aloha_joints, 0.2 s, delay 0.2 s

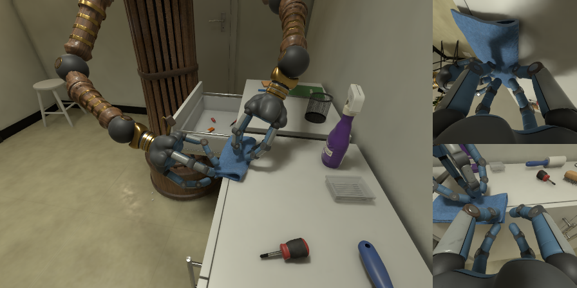R joints 75 41 -94 83 105 -26 65, 812 -280 808, 75 58 -31, 26 -70 -67, 36, tips 0 -28 179, 27 0 179, 0 28 179, -28 0 179. L joints 7 75 -101 51 113 -48 -68, 824 -162 835, 4 -56 -83, 18 82 -55, 28, tips 0 24 179, 24 0 179, 0 -24 179, -24 0 179. Torso joints 353. Camera 1188 -504 1223, -67 45 -59, 56 83 -1
[0.125, 1.302, -1.763, 0.898, 1.975, -0.836, -1.186, 0.14, 0.000, 0.024, 0.179, 0.024, 0.000, 0.179, 0.000, -0.024, 0.179, -0.024, 0.000, 0.179, 1.305, 0.707, -1.636, 1.444, 1.833, -0.448, 1.134, 0.18, 0.000, -0.028, 0.179, 0.027, 0.000, 0.179, 0.000, 0.028, 0.179, -0.028, 0.000, 0.179, 0.353]

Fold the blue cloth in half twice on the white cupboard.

[0.124, 1.301, -1.762, 0.897, 1.976, -0.836, -1.189, 0.16, 0.000, 0.026, 0.181, 0.025, 0.000, 0.180, 0.000, -0.024, 0.180, -0.024, 0.000, 0.179, 1.311, 0.707, -1.644, 1.451, 1.827, -0.443, 1.140, 0.14, 0.000, -0.023, 0.179, 0.022, 0.000, 0.179, 0.000, 0.023, 0.179, -0.023, 0.000, 0.179, 0.353]
